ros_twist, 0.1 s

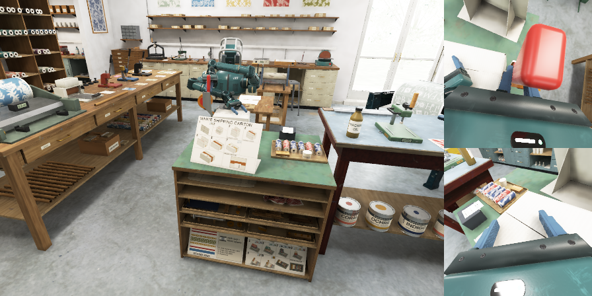R 542 171 207, 59 69 -42, 76 -65 0, 84. L 556 -77 359, 61 2 -79, 3 -100 0, 22. Base. Camera 2348 365 786, -88 -17 -44, -19 98 1

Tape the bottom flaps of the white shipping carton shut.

right_twist: {linear: {x: 0.000, y: 0.000, z: 0.000}, angular: {x: 0.00, y: 0.00, z: 0.00}}
right_gripper: {position: 0.084}
left_twist: {linear: {x: 0.002, y: -0.003, z: 0.081}, angular: {x: 0.00, y: 0.00, z: 0.00}}
left_gripper: {position: 0.000}
cmd_vel: {linear: {x: 0.000, y: 0.000}, angular: {z: 0.00}}
